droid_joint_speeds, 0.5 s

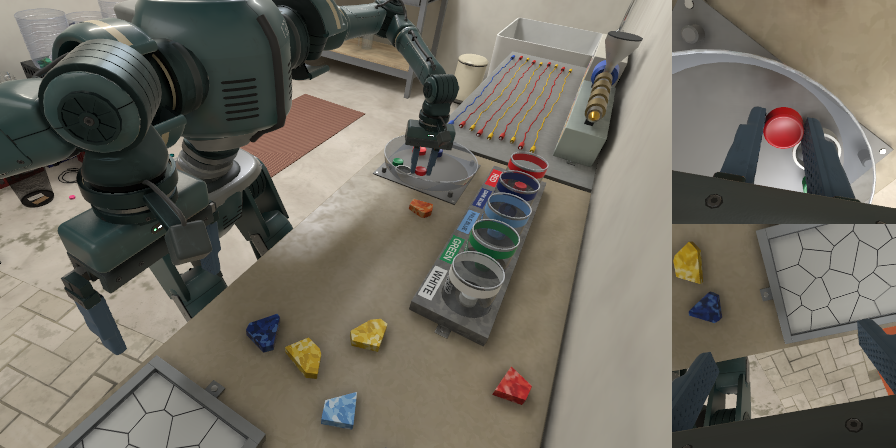R joints 108 88 -84 125 -75 110 -141, 305 -373 256, 0 0 -100, 1 -100 0, 110. L joints 69 86 -87 125 78 -76 -25, 321 366 47, 0 0 -100, -90 -43 0, 29. Torso joints 392. Base. Camera 571 -520 585, -37 68 -64, 85 53 7

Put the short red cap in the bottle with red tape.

[-0.01, 0.00, -0.01, 0.00, -0.01, -0.01, 0.00, 0.00, 0.36, -0.20, 0.11, -0.44, 0.29, -0.37, -0.12, 0.77, 0.003, 0.000, 0.000, 0.000]
